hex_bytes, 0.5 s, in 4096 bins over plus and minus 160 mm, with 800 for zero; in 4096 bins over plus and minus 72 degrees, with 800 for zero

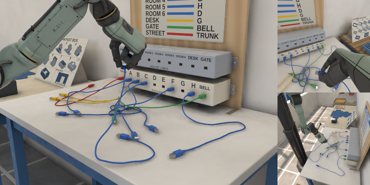R -48 159 880, -23 85 48, 97 25 2, 1, tips 20 42 147, 21 71 149, 9 54 76, -14 52 67. Base. Camera 366, 0 27 96, 100 2 0

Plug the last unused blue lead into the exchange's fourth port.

C1E8F38F16A98019A6FFF800800800800800800800800800800800800800800800
